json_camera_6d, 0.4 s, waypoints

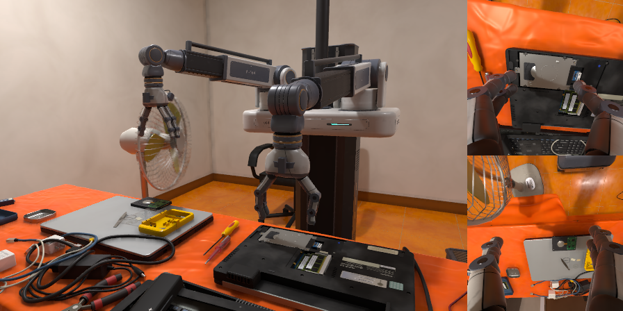R -251 -74 1057, 3 98 20, 86 7 -50, 126, tips 0 -75 146, 12 74 147, -12 74 147. L 115 127 696, 2 98 20, 90 6 -42, 87, tips 0 53 146, 12 -51 147, -12 -51 147. Camera 346, -3 -98 -20
{"right": {"position": [-0.251, -0.074, 1.057], "rotation": [0.504, -0.185, 0.844, 0.863, 0.074, -0.500], "gripper": 0.126, "thumb": [0.000, -0.075, 0.146], "index": [0.012, 0.074, 0.147], "middle": [-0.012, 0.074, 0.147]}, "left": {"position": [0.115, 0.127, 0.696], "rotation": [0.428, -0.192, 0.883, 0.904, 0.064, -0.424], "gripper": 0.087, "thumb": [0.000, 0.053, 0.146], "index": [0.012, -0.051, 0.147], "middle": [-0.012, -0.051, 0.147]}}

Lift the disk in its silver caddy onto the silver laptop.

{"right": {"position": [-0.251, -0.073, 1.056], "rotation": [0.504, -0.184, 0.844, 0.863, 0.074, -0.500], "gripper": 0.126, "thumb": [0.000, -0.075, 0.146], "index": [0.012, 0.074, 0.147], "middle": [-0.012, 0.074, 0.147]}, "left": {"position": [0.113, 0.138, 0.697], "rotation": [0.471, -0.184, 0.863, 0.882, 0.068, -0.467], "gripper": 0.087, "thumb": [0.000, 0.054, 0.146], "index": [0.012, -0.052, 0.147], "middle": [-0.012, -0.052, 0.147]}}
